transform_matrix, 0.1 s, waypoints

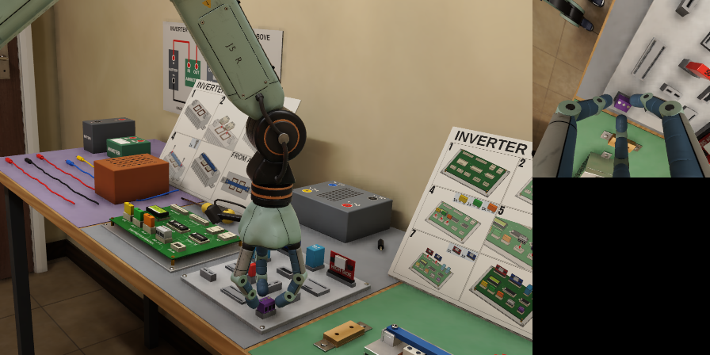R 415 -192 43, -1 0 -100, 100 -1 -1, 30, tips 0 -23 146, 20 11 146, -19 12 146. Base. Camera -107 -766 451, 64 72 -28, 75 -65 5
matrix: 0.007 1.000 -0.010 0.415 1.000 -0.007 0.000 -0.192 0.000 -0.010 -1.000 0.043; gripper: 0.030; thumb: 0.000 -0.023 0.146; index: 0.020 0.011 0.146; middle: -0.019 0.012 0.146
base: 0.000 0.000 0.000

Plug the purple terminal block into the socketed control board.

matrix: 0.007 1.000 -0.009 0.415 1.000 -0.007 0.000 -0.192 0.000 -0.009 -1.000 0.036; gripper: 0.029; thumb: 0.000 -0.021 0.146; index: 0.018 0.010 0.146; middle: -0.017 0.010 0.146
base: -0.001 0.000 0.000
